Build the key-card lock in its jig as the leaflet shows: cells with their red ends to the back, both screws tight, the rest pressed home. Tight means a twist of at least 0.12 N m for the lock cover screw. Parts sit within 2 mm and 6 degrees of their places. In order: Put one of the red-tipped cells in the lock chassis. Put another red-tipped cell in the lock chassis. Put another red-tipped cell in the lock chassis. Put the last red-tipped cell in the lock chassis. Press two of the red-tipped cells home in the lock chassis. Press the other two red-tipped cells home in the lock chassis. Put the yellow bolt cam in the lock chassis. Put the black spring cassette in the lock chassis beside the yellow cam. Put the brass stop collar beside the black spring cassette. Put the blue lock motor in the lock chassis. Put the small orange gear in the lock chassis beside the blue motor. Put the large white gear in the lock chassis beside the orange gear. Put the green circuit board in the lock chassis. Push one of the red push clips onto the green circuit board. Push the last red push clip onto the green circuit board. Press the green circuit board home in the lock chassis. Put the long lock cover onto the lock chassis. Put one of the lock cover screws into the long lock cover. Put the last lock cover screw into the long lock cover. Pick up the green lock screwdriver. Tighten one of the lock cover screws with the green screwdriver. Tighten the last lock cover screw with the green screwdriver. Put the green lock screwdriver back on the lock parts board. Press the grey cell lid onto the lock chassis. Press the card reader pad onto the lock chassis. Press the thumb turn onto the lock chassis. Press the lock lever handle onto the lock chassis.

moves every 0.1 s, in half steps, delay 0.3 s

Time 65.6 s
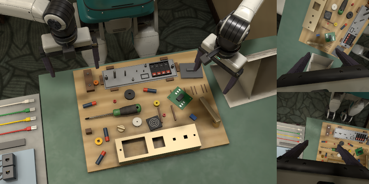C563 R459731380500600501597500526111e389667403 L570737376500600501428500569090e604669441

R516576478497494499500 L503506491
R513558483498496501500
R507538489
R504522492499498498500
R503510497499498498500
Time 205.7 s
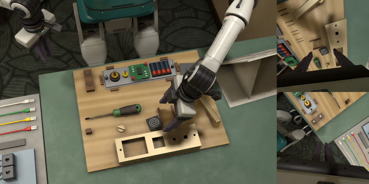C563 R431739402500600500446500416015e362674432 L533758351468595497511501401092e581685420

L503500472497494503500
L502500487
hold
L499500498
hold
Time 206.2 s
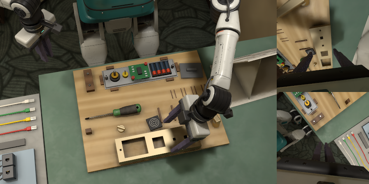C563 R431739402500600500446500416015e362674432 L536758337463593492521500402092e572689417

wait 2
L500508500
L500516500
L502528499
L501536497
L501536497500498500500
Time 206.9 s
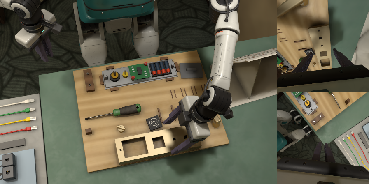C563 R431739402500600500446500416015e362674432 L536760337464593492521500402092e572690417

L500528500
L501520502
L502516499
L501510497
L498506501
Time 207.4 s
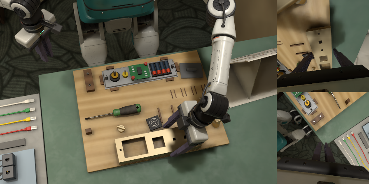C563 R431739402500600500446500416015e362674432 L536768337464593492521500402092e571694416

L498502501
hold
hold
hold
L500500500500500500480
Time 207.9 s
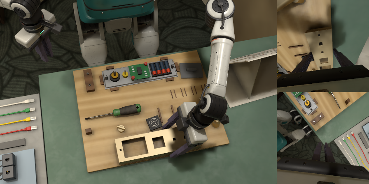C563 R431739402500600500446500416015e362674432 L536770337464593492521500402092e570695416

hold
hold
hold
hold
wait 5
L499500498
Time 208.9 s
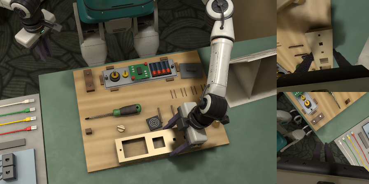C563 R431739402500600500446500416015e362674432 L536770337464593492521500402082e570695416

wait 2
L499490498
L499478498
L499460503500504500500
L495450510501512502500
L490452520501524502500
L483464533501538502500
L475478544499552503500
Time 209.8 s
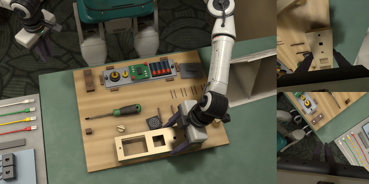C563 R431739402500600500446500416015e362674432 L535761338463593495515500401082e570692416

L471488554501564502500
L471492558500568500500
L471494558500568500500
L473494557500568500500
L473492557501570502500
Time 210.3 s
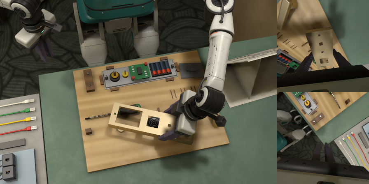C563 R431739402500600500446500416015e362674432 L529757350465593513466500406082e567689415

L474492557501570502500
L474492557501568502500
L476494556500568500500e484484495
L476494554502568499500
L476492554502568499500
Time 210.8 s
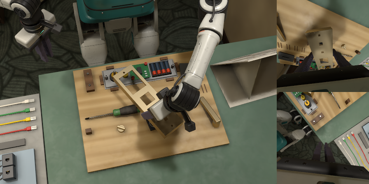C563 R431739402500600500446500416015e362674432 L522756366480593531415499447082e563688414

L475492552501568502500
L475492552503570501500
L476492550502568499500
L476494550502568499500
L476494550503568501500
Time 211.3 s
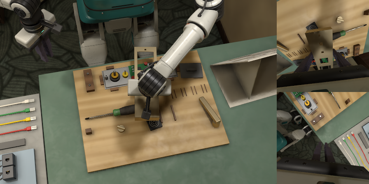C563 R431739402500600500446500416015e362675432 L515754380504593536401500512082e558683414

L476492548503568501500
L473492547502568499500
L473494547502568499500
R500500500 L473494545502566499500
L475498540502560499500
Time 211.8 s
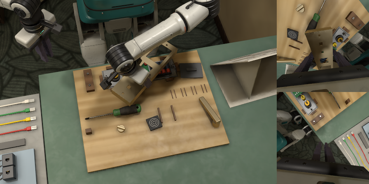C563 R431739402500600500446500416015e362675432 L508753393526593526430500571082e554679414

L478504535502550499500
L485514524502534499500
L492522513502520499500
L496526506502510499500
L499526503
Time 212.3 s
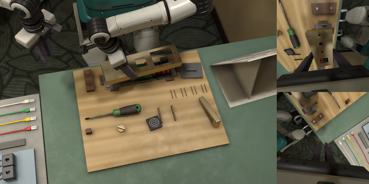C563 R431739402500600500446500416015e362675432 L502755403536593509476500597082e549678414

L500520500
L500512500
L500504500497500499500
hold
hold
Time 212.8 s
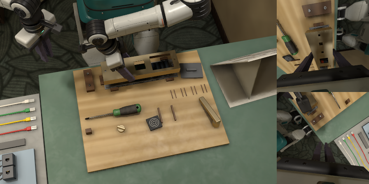C563 R431739402500600500446500416015e362675432 L501761404536593509479499598082e548681414

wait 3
L500500500
L500504500
L500508500
L500510500
L500514500
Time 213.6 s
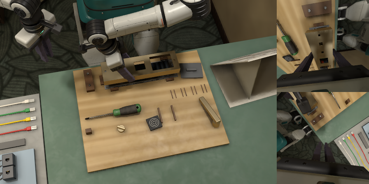C563 R431739402500600500446500416015e362675432 L501761404536593508479500598082e548681414

L501516502
L501514502
L500510500
L498506501
L498502501
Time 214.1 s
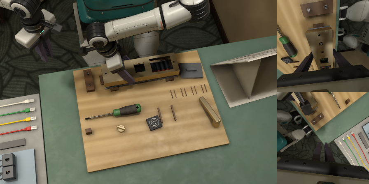C563 R431739402500600500446500416015e362675432 L501765404536593508479500598082e548683413

L500500500
hold
hold
hold
L500500500
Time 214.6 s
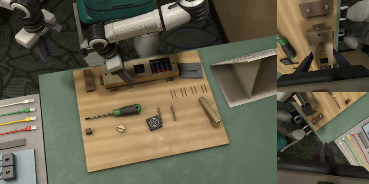C563 R431739402500600500446500416015e362675432 L501767404536593508479500598082e548684413

L500502500
L500502500
L500504500
L500506500
L501506502
L500506500502500499500
hold
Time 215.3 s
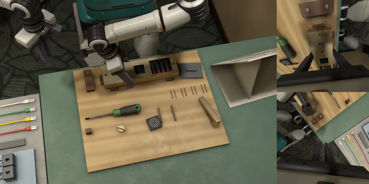C563 R431739402500600500446500416015e362675432 L501768404536593508479500598082e547685413

hold
L501506502
hold
hold
L499504504
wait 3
L501502502
hold
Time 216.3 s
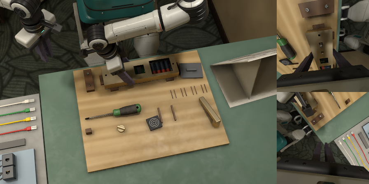C563 R431739402500600500446500416015e362675432 L501768404537593507479501598082e547685413

L500504500
hold
hold
hold
L501504502
hold
L499504504
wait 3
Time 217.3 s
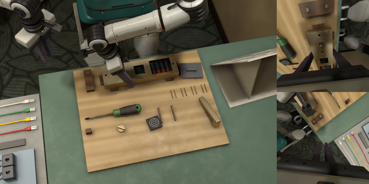C563 R431739402500600500446500416015e362675432 L501768404537593507479501598082e547685413

L501502502
hold
L500504500
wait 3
L501504502
hold
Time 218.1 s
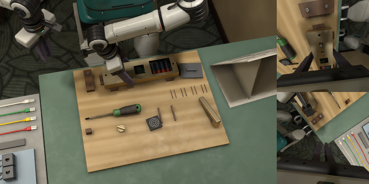C563 R431739402500600500446500416015e362675432 L501768404537593507479501598082e547685413

L499504504
hold
hold
L501502502
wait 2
L500504500
hold
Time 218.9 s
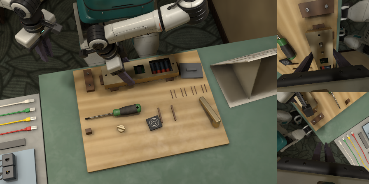C563 R431739402500600500446500416015e362675432 L501768404537593507479501598082e547685413

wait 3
L501504502
hold
L499504504
hold
L501502502
hold
L500504500
hold
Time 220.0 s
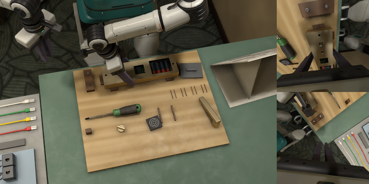C563 R431739402500600500446500416015e362675432 L501768404537593507479501598082e547685413

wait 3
L501504502
hold
L499504504
hold
L501502502
hold
L500504500
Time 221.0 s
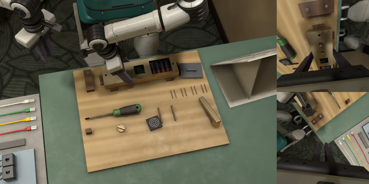C563 R431739402500600500446500416015e362675432 L501768404537593507479501598082e547685413

hold
L502504499
hold
hold
hold
L500504500
L501504502
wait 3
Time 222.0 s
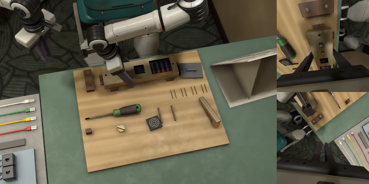C563 R431739402500600500446500416015e362675432 L501768404537593507479501598082e547685413

hold
hold
L500504500
hold
L502504499
hold
hold
hold
L500504500
L501504502
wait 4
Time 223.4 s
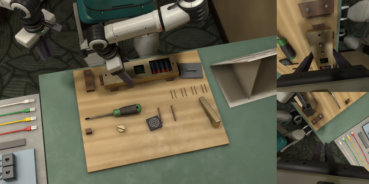C563 R431739402500600500446500416015e362675432 L501768404537593507479501598082e547685413

hold
L502504499
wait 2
L502498499
L502492499
L499482498
L499474498
L500470500
L501472502
L500480500
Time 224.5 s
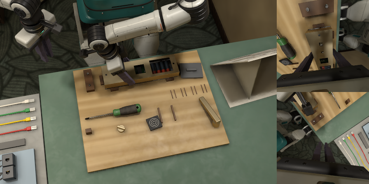C563 R431739402500600500446500416015e362675432 L501766403536593508479500598082e548683413

L500486500
hold
hold
hold
hold
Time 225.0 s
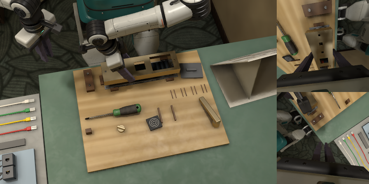C563 R431739402500600500446500416015e362675432 L501760404536593508479500598082e548681414

hold
L500500500
L498502501
L498506501
L500510500
L501514502
L501516502
